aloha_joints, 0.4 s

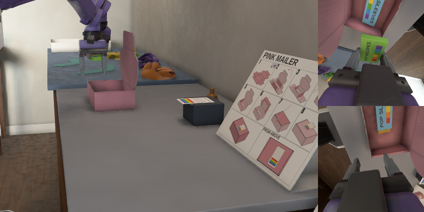R joints 112 30 60 106 -53 -79 -1, 464 -90 147, 1 0 -100, 100 3 1, 71. L joints 111 22 64 91 -40 -108 18, 501 119 187, -6 29 -96, -98 -19 0, 60. Torso joints 755. Base. Camera 304 -1638 401, 25 94 -24, 97 -26 1
[1.936, 0.381, 1.112, 1.589, -0.705, -1.884, 0.313, 0.63, 1.963, 0.525, 1.039, 1.858, -0.933, -1.385, -0.012, 0.76, 0.755, 0.000, 0.000, 0.000]

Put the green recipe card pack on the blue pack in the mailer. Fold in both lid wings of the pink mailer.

[1.734, 0.044, 1.137, 1.254, -0.820, -1.807, 0.184, 0.61, 2.056, 0.756, 0.965, 2.095, -0.984, -1.405, -0.003, 0.76, 0.754, 0.000, 0.000, 0.000]
